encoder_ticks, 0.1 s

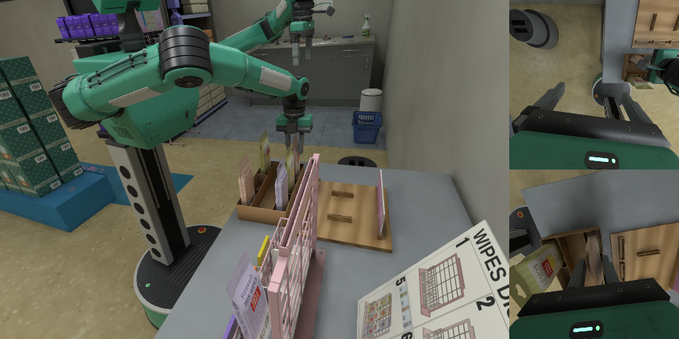R joints 108 -5 -117 81 -67 67 157, 553 131 140, 1 -1 -100, 98 18 0, 31. L joints 121 63 -93 108 -69 108 -132, 497 350 393, 0 0 -100, 0 -100 0, 110. Torso joints 640. Base. Camera 875 -636 562, -46 72 -51, 87 49 -9
3272,1993,721,2971,1283,2809,3832,31,3421,2759,986,3273,1266,3278,548,110,640,0,0,2048

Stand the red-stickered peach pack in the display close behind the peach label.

3261,1991,712,2972,1273,2796,3836,31,3421,2760,986,3273,1266,3278,548,110,640,0,0,2048
